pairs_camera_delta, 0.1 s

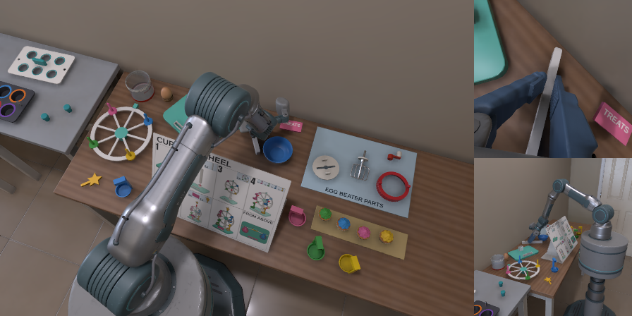R 57 -136 1328, -7 -14 99, 98 -19 5, 13. Base. Camera 1161, -3 -43 -90

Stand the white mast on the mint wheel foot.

position x=-4 y=-7 z=-14 rotation rx=+0.1 ry=+0.2 rz=-1.2 grip=-13 | base forward=+0 left=+0 turn_left=+0.0
